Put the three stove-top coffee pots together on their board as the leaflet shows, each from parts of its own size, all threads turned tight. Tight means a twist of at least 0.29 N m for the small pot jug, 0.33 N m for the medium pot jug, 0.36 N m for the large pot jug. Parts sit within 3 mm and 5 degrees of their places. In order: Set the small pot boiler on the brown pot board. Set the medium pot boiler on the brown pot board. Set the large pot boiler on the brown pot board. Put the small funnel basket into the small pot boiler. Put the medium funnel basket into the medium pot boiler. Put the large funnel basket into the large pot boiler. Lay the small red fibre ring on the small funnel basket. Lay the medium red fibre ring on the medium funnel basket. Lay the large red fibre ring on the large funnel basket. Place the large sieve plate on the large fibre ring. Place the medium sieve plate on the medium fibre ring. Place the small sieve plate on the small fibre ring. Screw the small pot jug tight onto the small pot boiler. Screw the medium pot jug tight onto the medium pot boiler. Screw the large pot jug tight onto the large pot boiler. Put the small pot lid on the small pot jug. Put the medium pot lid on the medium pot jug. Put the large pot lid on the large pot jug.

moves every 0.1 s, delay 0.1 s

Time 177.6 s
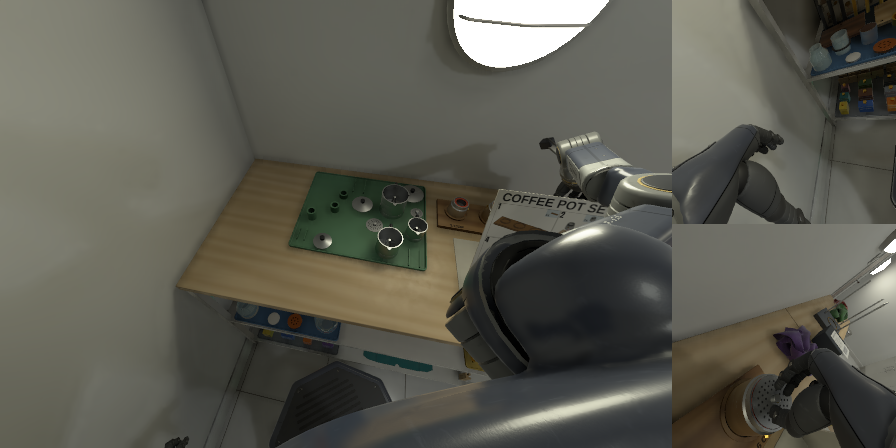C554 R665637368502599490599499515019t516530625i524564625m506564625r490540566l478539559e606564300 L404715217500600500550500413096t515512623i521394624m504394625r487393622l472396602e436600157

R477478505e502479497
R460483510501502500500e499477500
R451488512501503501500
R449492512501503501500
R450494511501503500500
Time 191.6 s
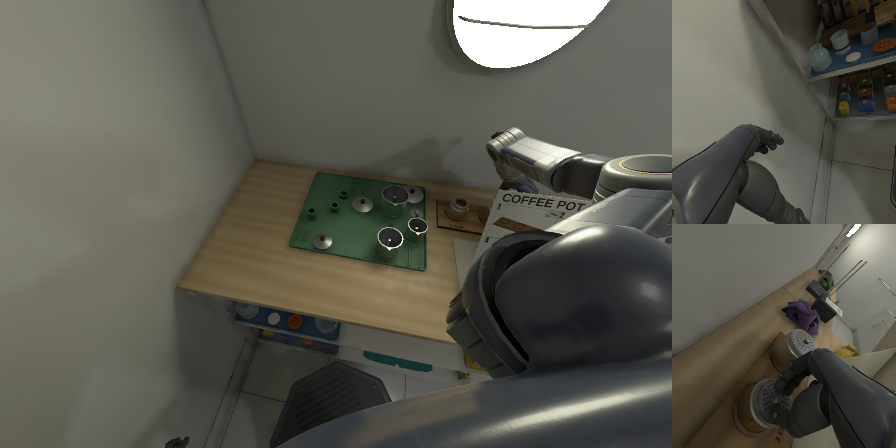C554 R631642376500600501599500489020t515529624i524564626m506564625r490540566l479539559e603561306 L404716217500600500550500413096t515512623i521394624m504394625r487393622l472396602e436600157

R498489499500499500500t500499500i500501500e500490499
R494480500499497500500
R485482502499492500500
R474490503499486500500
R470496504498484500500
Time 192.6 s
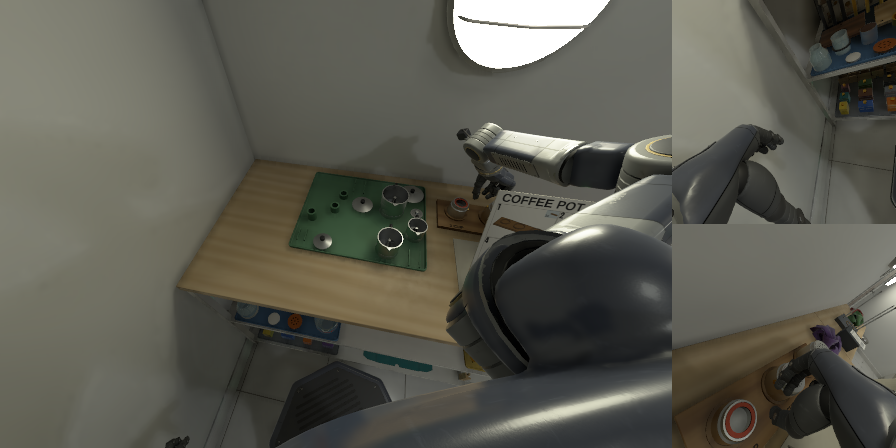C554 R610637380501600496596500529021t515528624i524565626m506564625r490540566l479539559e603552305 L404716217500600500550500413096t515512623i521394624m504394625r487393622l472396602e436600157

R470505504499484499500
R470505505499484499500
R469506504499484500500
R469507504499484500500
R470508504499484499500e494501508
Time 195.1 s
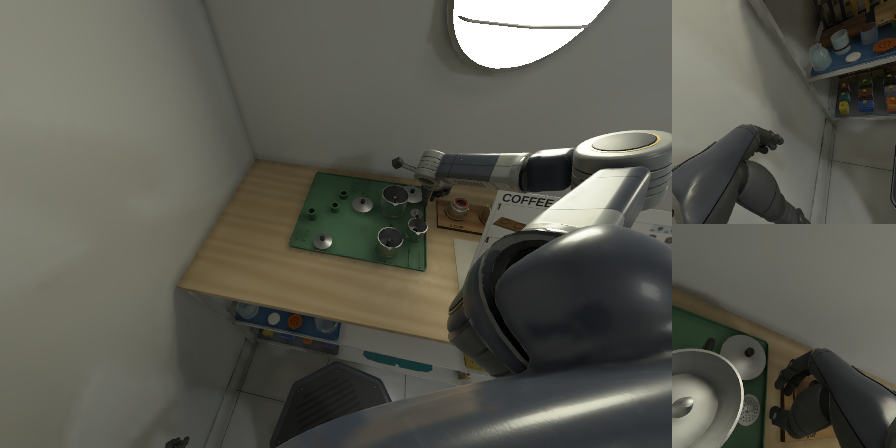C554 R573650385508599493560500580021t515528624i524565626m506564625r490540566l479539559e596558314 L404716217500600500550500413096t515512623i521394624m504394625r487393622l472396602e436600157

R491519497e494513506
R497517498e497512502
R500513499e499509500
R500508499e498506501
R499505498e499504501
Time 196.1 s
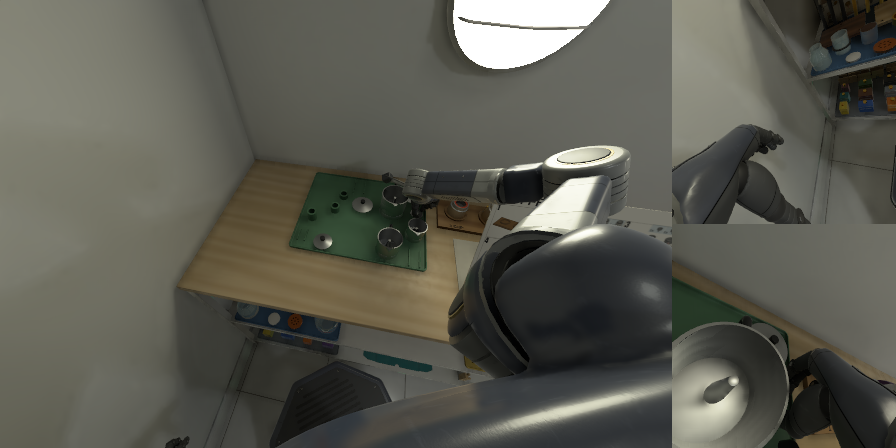C554 R569661384508599494560499580021t515528624i524564625m506564625r490540566l479539559e593565317 L405716217500600500550500413096t515512623i521394624m504394625r487393622l472396602e436600157

Rt500505500i500495500
Rt500505500i500494500m500495500
Rt500505500i500494500m501495500
Rt500503500i500494500m501495500
R500501499t500499500i500493500m500495500
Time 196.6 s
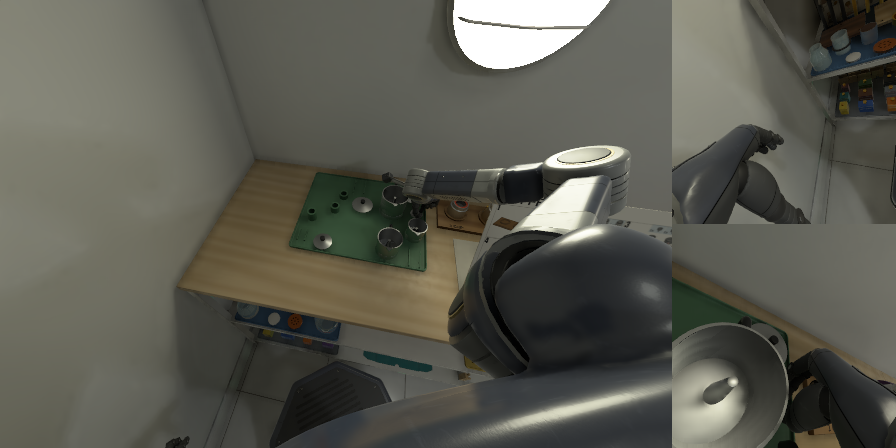C554 R569661384508599495560499580008t515535625i524558626m506557625r490540566l479539559e593565317 L405716217500600500550500413096t515512623i521394624m504394625r487393622l472396602e436600157

Rt500503499i500496499m500499499
Rt500509497i499497498m499498498r500500499
Rt501515495i498496497m500497497r500500497l501500498
Rt502518494i498494497m499495497
Rt502516495r500500497l501500497
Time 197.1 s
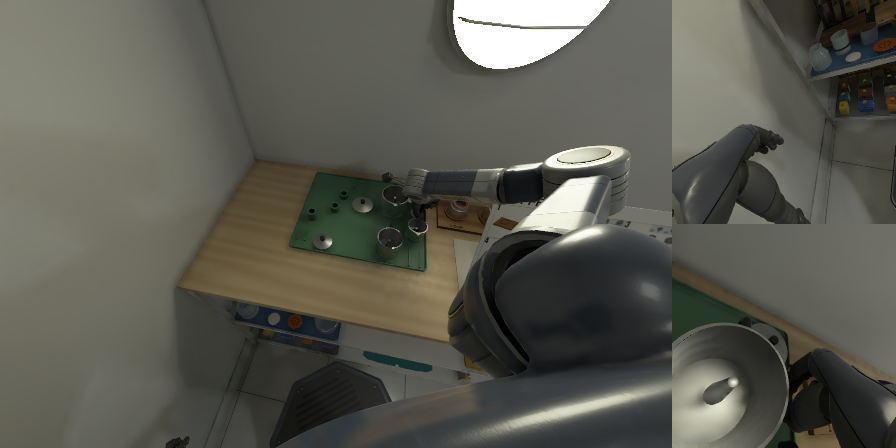C554 R569661384508600494560500580003t514536624i524554625m506555624r490540565l479539559e593565317 L405716217500600500550500413096t515512623i521394624m504394625r487393622l472396602e436600157

Rm500494498r500500497l501500497
Rt502514495r500500497
Ri498493497r500500497l500500498
R500499499r500500497l500500498
R501490499
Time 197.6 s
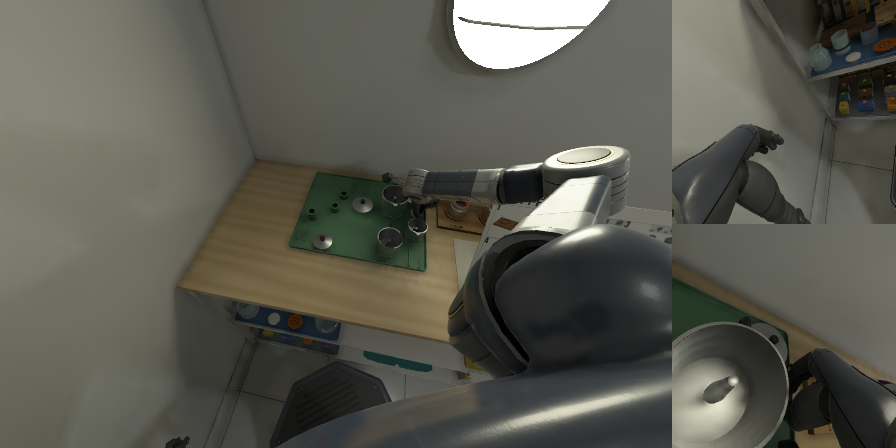C554 R569661384508599494560500580002t515538624i524555625m507554625r490540561l480539555e593565317 L405716217500600500550500413096t515512623i521394624m504394625r487393622l472396602e436600157

R504480499500502500500i498492497r500501498l500501498
R512472499500508500500e505481497
R519469499500513501500e505480495
R522473499500516500500r499501499l500501499e504487496
R524480499500517500500e503491496
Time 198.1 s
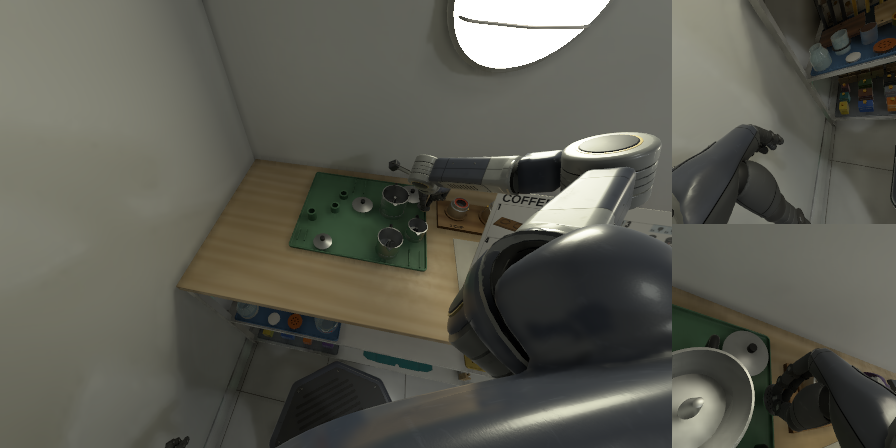C554 R574650384507600494568500573002t515538624i524555625m507554625r491541558l479540552e595558315 L405716217500600500550500413096t515512623i521394624m504394625r487393622l472396602e436600157

R524485499500516500500
R524487499500516500500r500501499l500501499
R524488499500516500500
R523491499500516500500
R523493499500517500500m499494497r500502499
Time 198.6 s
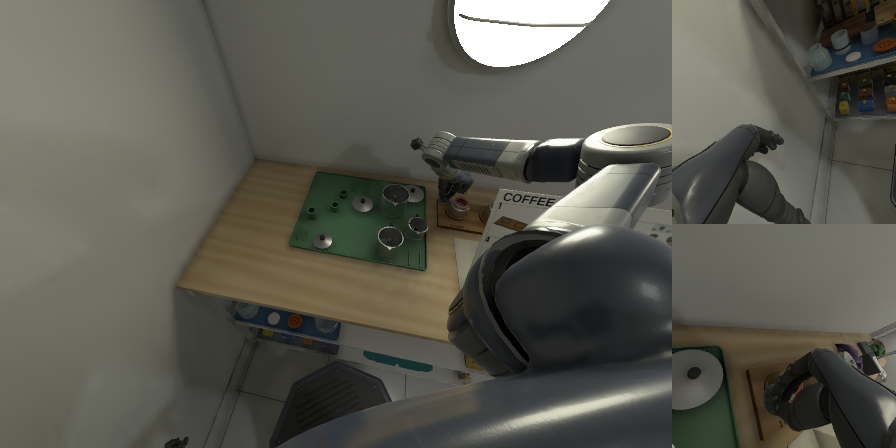C554 R587641383505600492587500549002t515538624i524555625m507554625r490542557l478541551e597555313 L404715217500600500550500414096t515512623i521394624m504394625r487393622l472396602e436600156

R523494499500516500500e497499504
R522496499500515499500
R519498499500513499500
R514502499500510500500
R511503499500507500500
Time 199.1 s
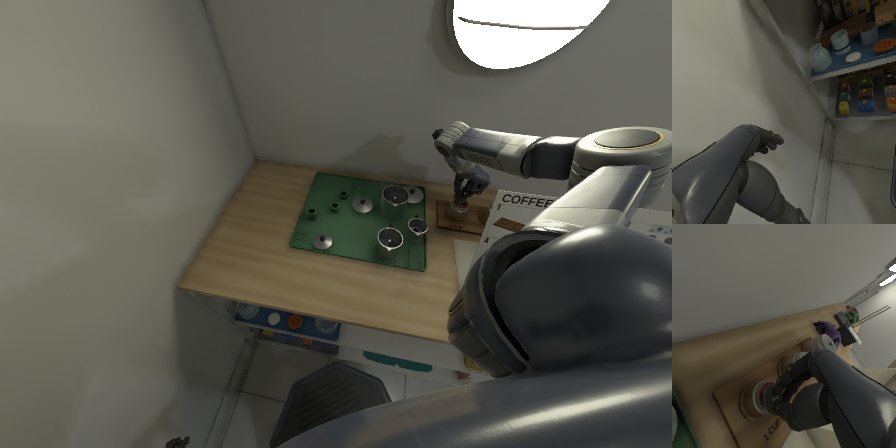C554 R599640383502600490598500521001t515538624i524555625m506554625r490543556l478541551e596557314 L404716217500600500550500413096t515512623i521394624m504394625r487393622l472396602e436600157

hold
R501500499
hold
Rt502509497m500499500
R500500499t502507498i498492497m500501501
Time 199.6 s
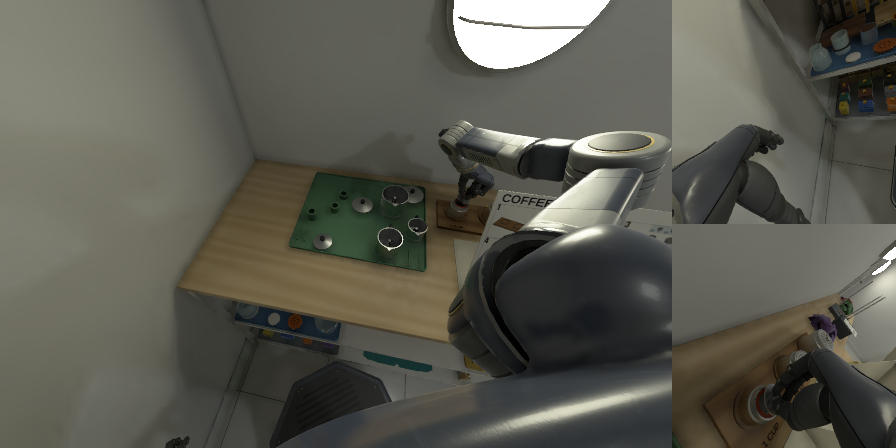C554 R602641383502600490599500515000t515540623i524556626m506551623r490543556l478541551e595558315 L404716217500600500550500413096t515512623i521394624m504394625r487393622l472396602e436600157

R499504498
R499509497
R499510498t501505498i499495498m500499499
R500508499t500503499i499496499r500499501l500500501
R500506498t500503499r500499502
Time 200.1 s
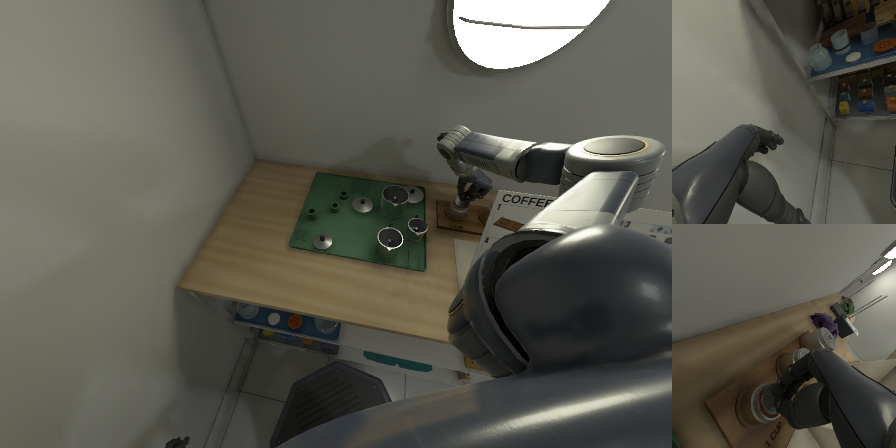C554 R602644383502600490599500515000t516543623i523552624m506553624r490543556l478541551e595560315 L404716217500600500550500413096t515512623i521394624m504394625r487393622l472396602e436600157

R500505498t501504499i500497499m500498499
R500505501500501500500t501505499
R499505502t501506498i499496499m500497499l501500500
R497505500t501507498i499496499r500500499
R497505496t502508497i498495498m500496498
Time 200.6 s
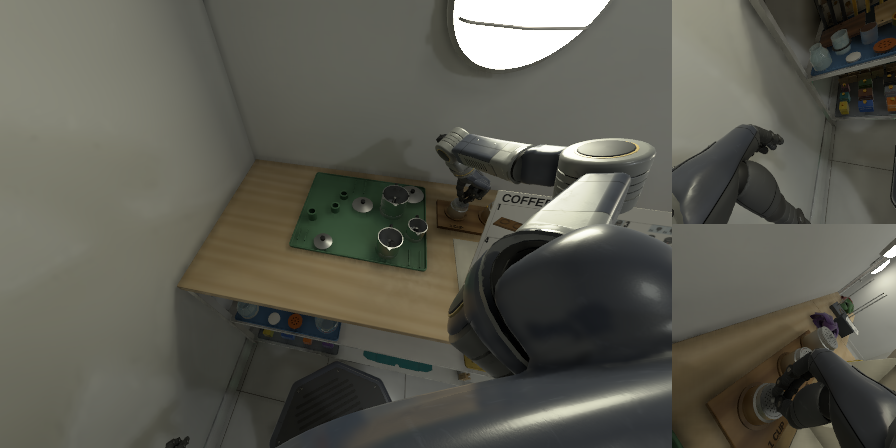C553 R602645384502600491599499514000t515544622i524552625m506552624r490542558l478541552e595562316 L405716218500600500550500413096t515512623i521394624m504394625r487393622l472396602e436600158

R500505494l500500499
R503505494
R505505498499500500500i499494498r499501499
R505505501
R501505502e496501504
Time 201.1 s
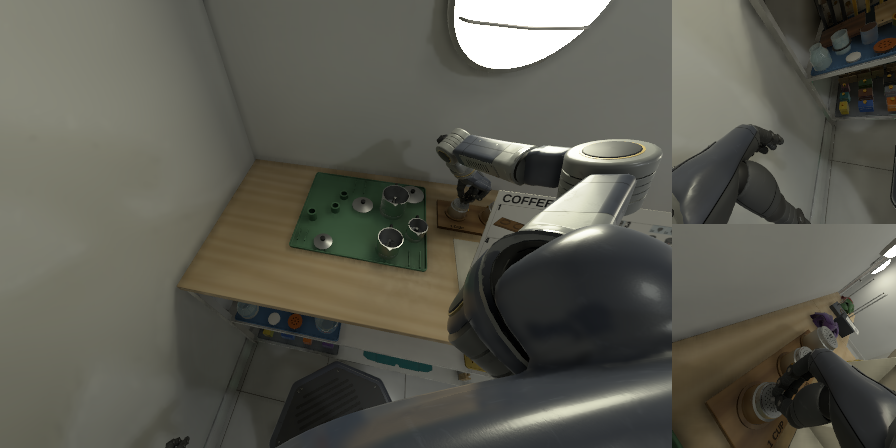C554 R602645383502600491599499515000t515545622i523552625m506552624r490543556l478541551e596561315 L405716217500600500550500413096t515512623i521394624m504394625r487393622l472396602e437600157

R498505503e495500505
R498505500
R499505497
hold
hold
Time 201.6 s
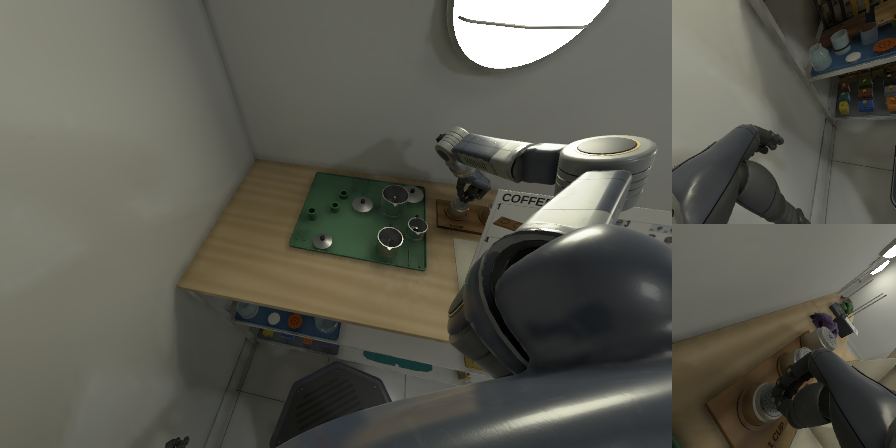C554 R602644384502600491599499515000t515545622i524552625m506552624r489543556l478541551e595560316 L405716217500600500550500413096t515512623i521394624m504394625r487393622l472396602e436600157

R500500500500500500500
hold
hold
hold
R500499499
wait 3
Rt501508497
R500501499t501505498i499497498m500498499r500500501l500500501
R500504498t500497501i500503500m500504501r501498503l500500503
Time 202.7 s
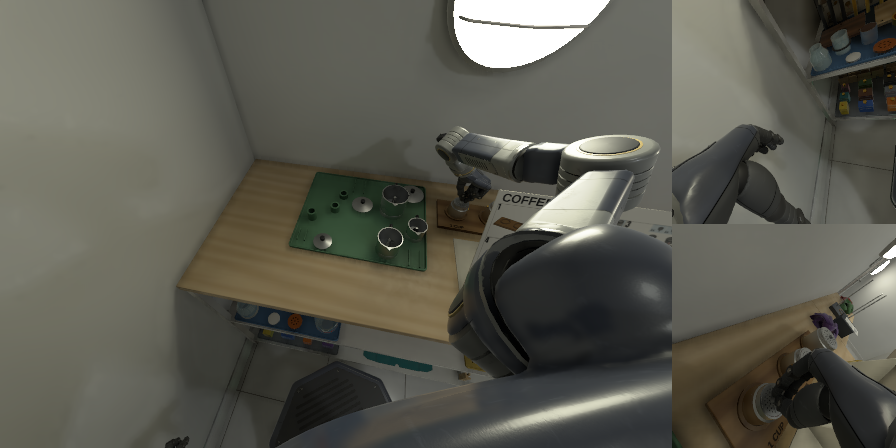C554 R602644383502600491599499515000t515544622i524552625m506551624r489543556l478541551e594560316 L404716217500600500550500413096t515512623i521394624m504394625r487393622l472396602e436600157

R500504497t500488502i501510501m500511502r500499505l501498507
R500504497499500501500t499485502i501512501m500512501r500499506l501498504
Rt499483503i500509501r500499504l500499503
Rt499483503i499504500r500500502l500500502
Rt500494501r500500502
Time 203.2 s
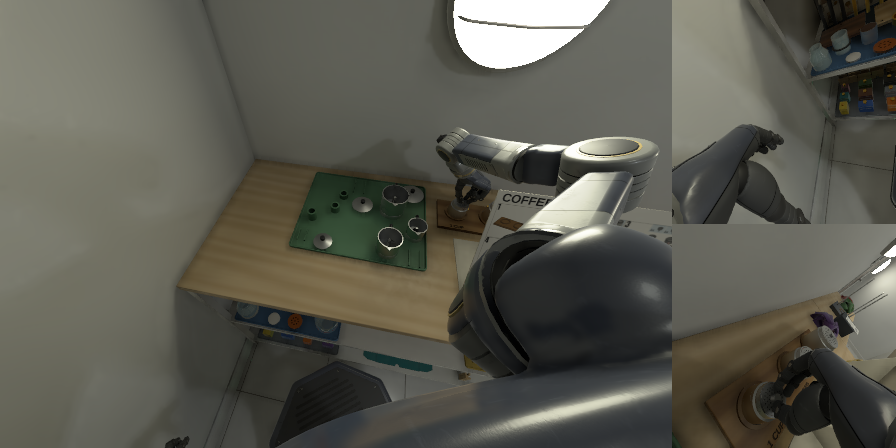C554 R602645383502599490599500515015t515533624i524563626m506563625r490541563l478540557e595561316 L404716217500600500550500413096t515512623i521394624m504394625r487393622l472396602e436600157

Rt500501500r500500502
Rl501500501
R500497499r500499501
Rr500499501
R500497499l500500501
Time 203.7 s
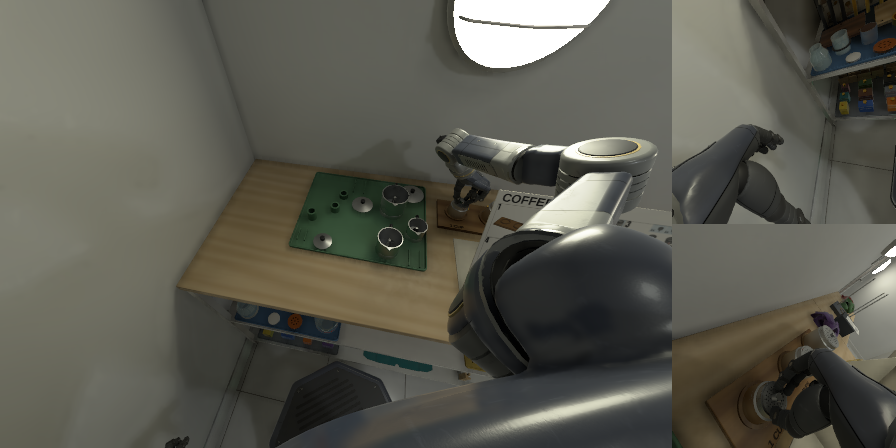C554 R601645383502599490599500515020t515529625i523564625m506564625r490541565l479540559e595561316 L404716217500600500550500413096t515512623i521394624m504394625r487393622l472396602e436600157

Rr500500501
R500498499
hold
hold
R499498499t500499500i500501500m500501500
R498490500t500491500i500510500m500509500
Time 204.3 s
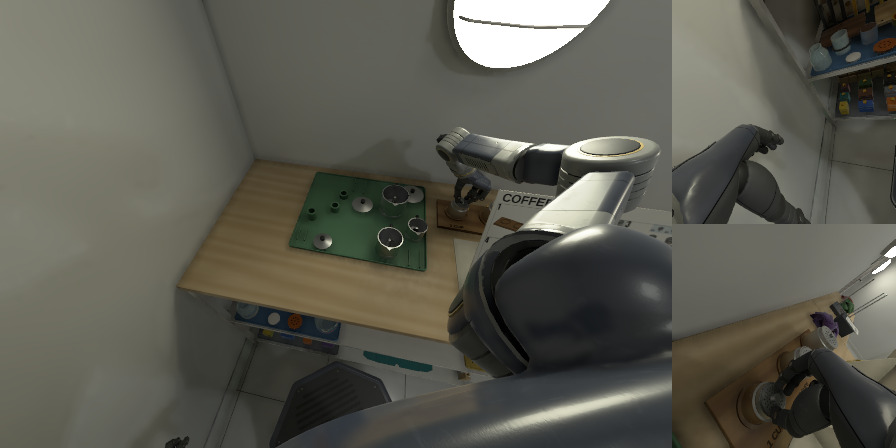C554 R602645383502599490599500515020t515529625i523564625m506564625r490540566l478540560e595561315 L404716217500600500550500413096t515512623i521394624m504394625r487393622l472396602e436600157

R494482501501498500500t500483500i500518500m500517500
R479485504502494500500t500476500i500524500m500524500
R463491506502490500500t500480500i500520500m500520500e493493507
R456497503502487501500e493493507
R457501498502487501500e497495502
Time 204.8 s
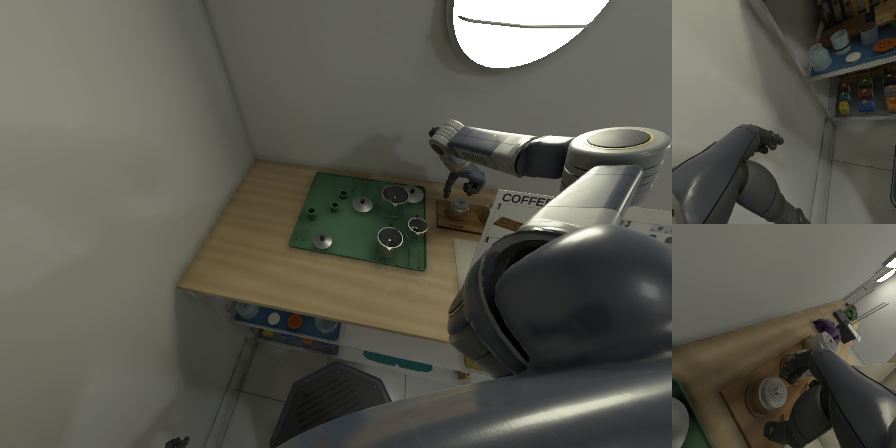C554 R595639385502600492598499521059t515510625i524585626m506584625r490541566l478540560e594557316 L404716217500600500550500413096t515512623i521394624m504394625r487393622l472396602e436600157

R462503490503487501500e500497500
R467505482503487501500e504497496
R472505474502486502500e508494491
R476506468502486502500
R482505465502488502500
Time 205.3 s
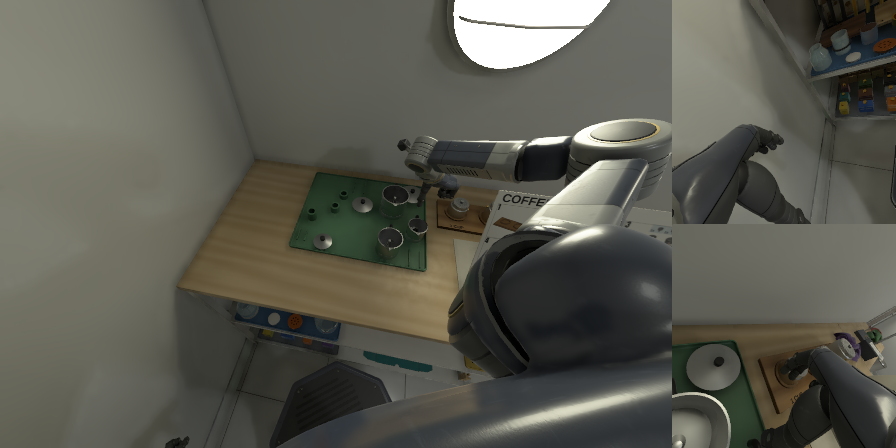C554 R572641378502600497588499547076t515502625i524592626m506592625r490541566l478540560e595554315 L405715217500600500550500413096t515512623i521394624m504394625r487393622l472396602e436600157

R487504465502490502500
R492504471501493501500
R496503479500495501500
R498502489
Re499498501
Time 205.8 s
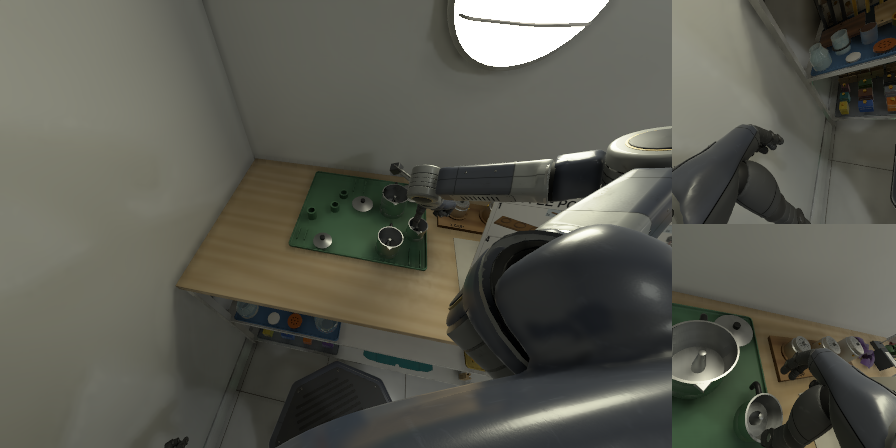C554 R566643363500600501579500562076t514502625i524592626m506592625r490541566l478540560e601553308 L404715217500600500550500413096t515512623i521394624m504394625r487393622l472396602e436600157

hold
hold
hold
hold
R494505497
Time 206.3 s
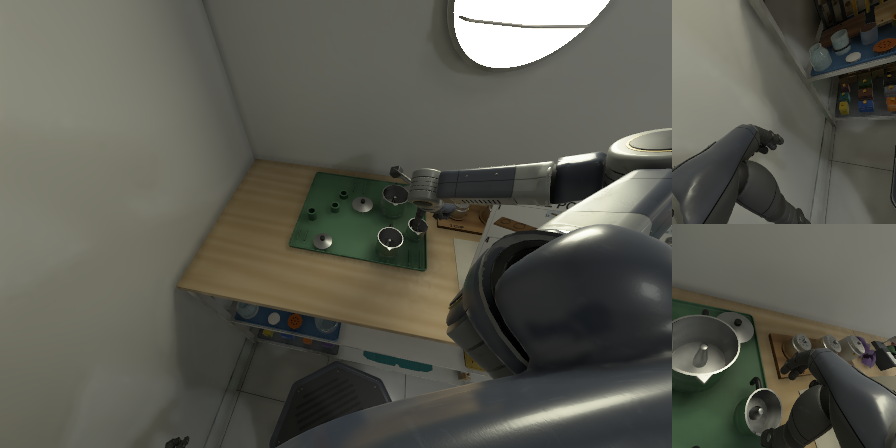C554 R566644362500600500578500562076t514502625i524592626m506592625r490541566l478540560e601553308 L405716217500600500550500413096t515512623i521394624m504394625r487393622l472396602e436600157

R488511496
R490517497
R497520498500500499500
R499519499e496511506
R500515499e495508505
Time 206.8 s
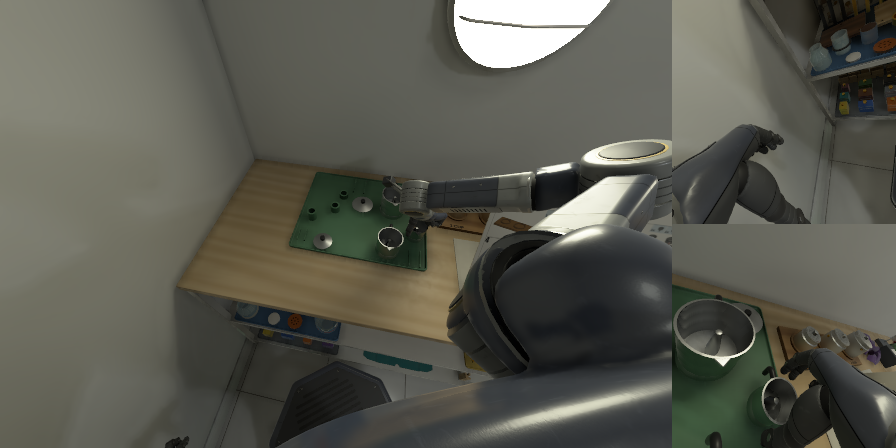C554 R562652361500600500578500562076t514502625i524592626m506592625r490541566l478540560e599559311 L405716217500600500550500413096t515512623i521394624m504394625r487393622l472396602e436600157

R500511499
R500507499
R500504499
hold
hold
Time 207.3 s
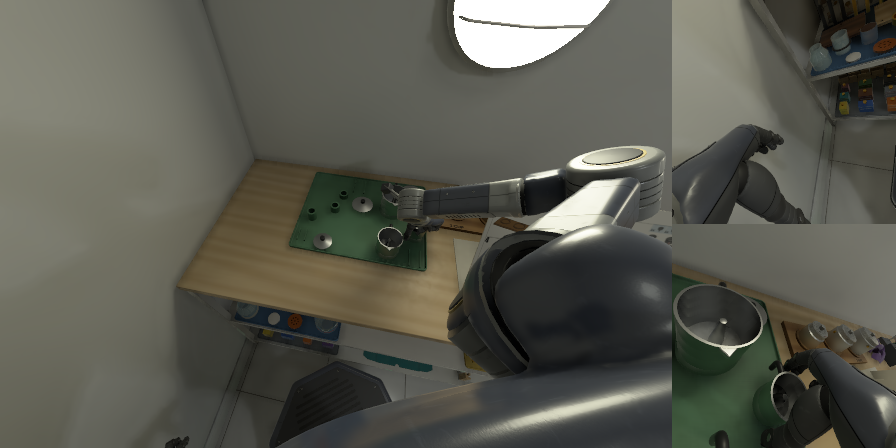C554 R562657361500600500578500562076t514502625i524592626m506592625r490541566l478540560e598562312 L405716217500600500550500413096t515512623i521394624m504394625r487393622l472396602e436600157

hold
Rt501503500i500496500m500495500
hold
Rt500503500i500496500m500495500
Rt500503500i500496500m500495500
Rt500503500i500496500m500495500
Rt500503500i500496500m500495500
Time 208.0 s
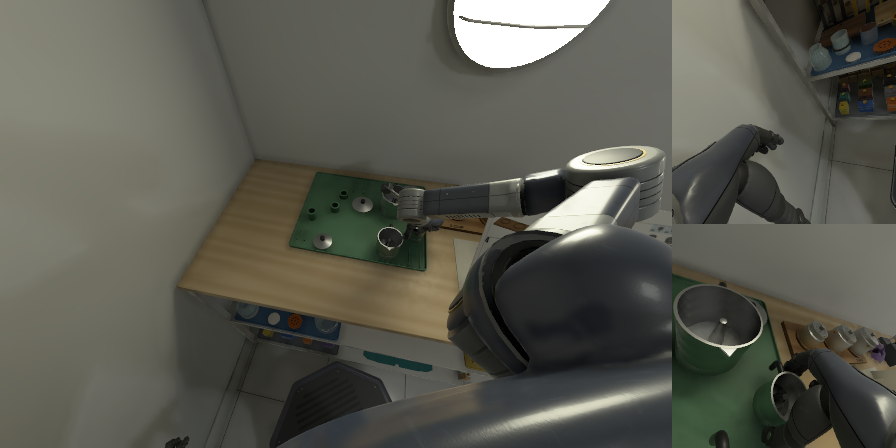C554 R562657361500600500578500562066t515505625i523587625m506585625r490541566l478540560e598562312 L405716217500600500550500413096t515512623i521394624m504394625r487393622l472396602e436600157

Rt500503500i500496500m500495500
Rt500503500i500495500m500495500
Rt500503500i500495500m500495500
Rt500503500i500495500m500495500
Rt500504500i500495500m501495500
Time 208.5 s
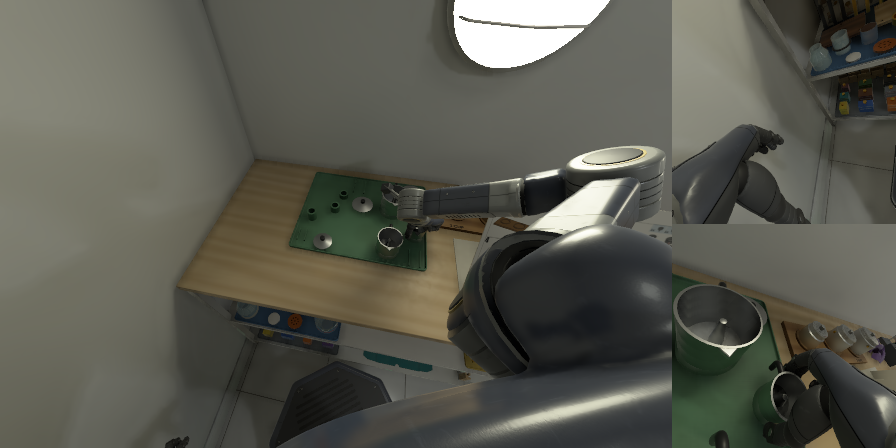C554 R562657361500600500578500562054t515510625i523580626m506578625r490541566l478540560e598562312 L405716217500600500550500413096t515512623i521394624m504394625r487393622l472396602e436600157

Rt500504500i500495500m501501500
Rt500499500i500495500
Rt500509499m500496499r500500499
Rt502526496i499488498m499487497r500500497l501500498
Rt503542489i498481495m499480494
Rt504544487i498478494m499479493r500500497l501500497
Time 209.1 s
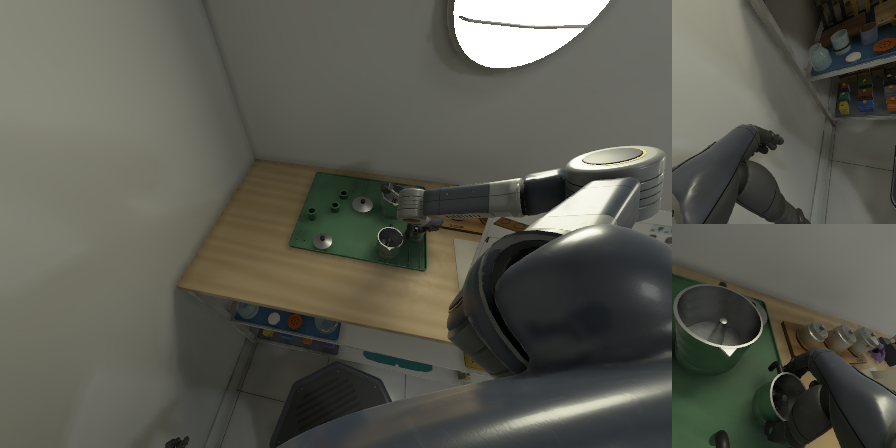C554 R562657361500600500578500562049t515512624i524576626m506576625r490541565l479540559e598562312 L405716217500600500550500413096t515512623i521394624m504394625r487393622l472396602e436600157

Rt504545485i498476493m499477492r500500497
Rl500500498
Rr500500497l500500498
Rl500500498
R500493500
R501483502r500501497l500501498
R505474511500501500500
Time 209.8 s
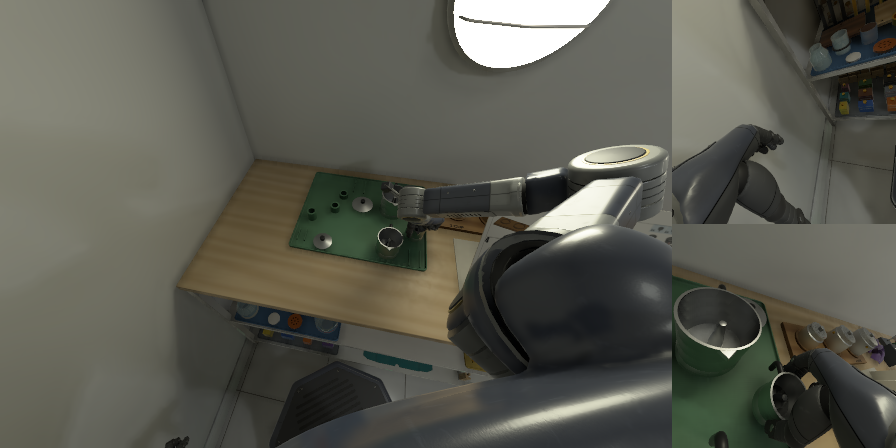C554 R562655361500600500578500562047t515513624i524575625m505574625r490540560l479540554e598562312 L404716217500600500550500413096t515512623i521394624m504394625r487393622l472396602e436600157

R511469524500503500500e499479500
R518469533500505500500r500501498l500501498e498479501
R523473536500506500500e499486500
R530478534500507500500e500491499
R537482528501507500500r499502499e502495497
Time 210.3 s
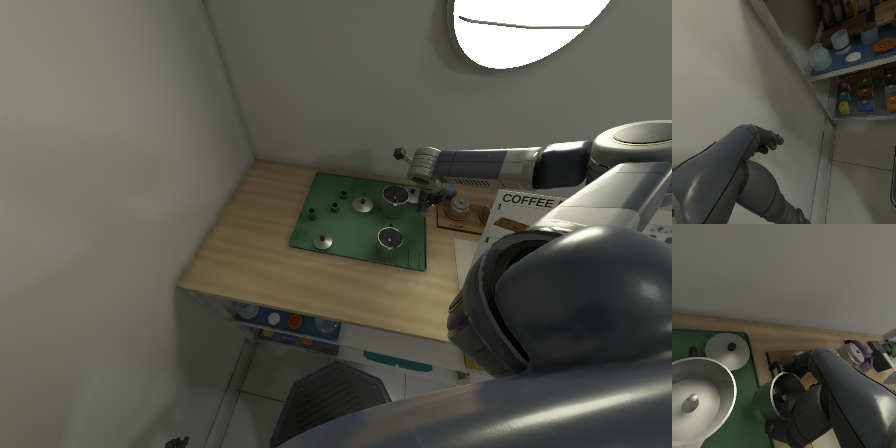C554 R571640376500600500583500556047t515513624i524575625m505574625r490542556l478541551e598553312 L405716217500600500550500413096t515512623i521394624m504394625r487393622l472396602e436600157

R544484520501507500500e506495492
R548488510501507500500e508495489
R548491501501507500500
R544495494500506500500
R536499492500505500500
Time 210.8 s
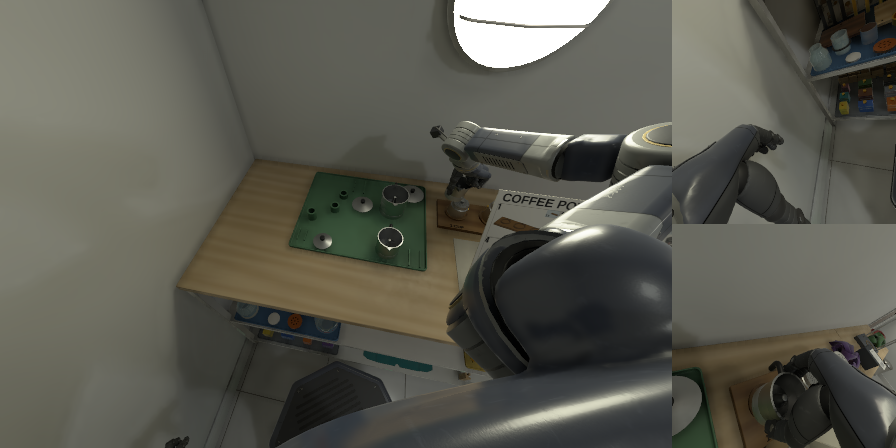C554 R596633384500600500590500544047t515513624i524575625m505574625r490543556l478542551e601550307 L404715217500600500550500413096t515512623i521394624m504394625r487393622l472396602e436600157

R525503492501503499500
R514503494501502499500
R506501497
hold
R499499499
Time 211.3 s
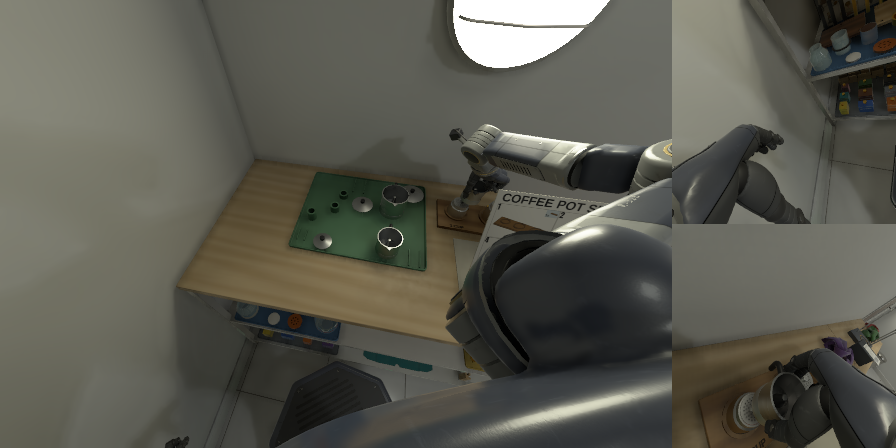C554 R606635381500600501592499540047t515513624i524575625m505574625r490543556l478542551e605551302 L404715217500600500550500413096t515512623i521394624m504394625r487393622l472396602e436600157

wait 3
R499499499
hold
hold
R495504501499500500500e496499506
R492509504
R492511504
R494511502
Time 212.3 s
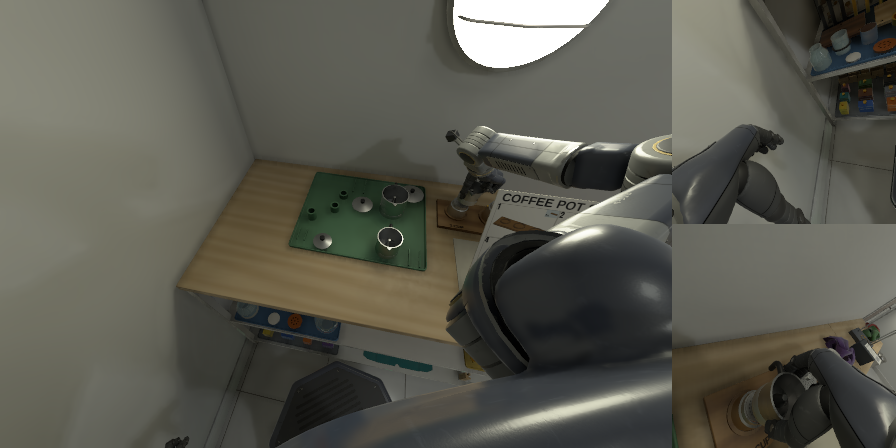C554 R604637382500600500592500540047t515513624i524575625m505574625r490543556l478542551e603552304 L404715217500600500550500413096t515512623i521394624m504394625r487393622l472396602e436600157

R497509500
R499507500
R499505499
R499503499
R499501499
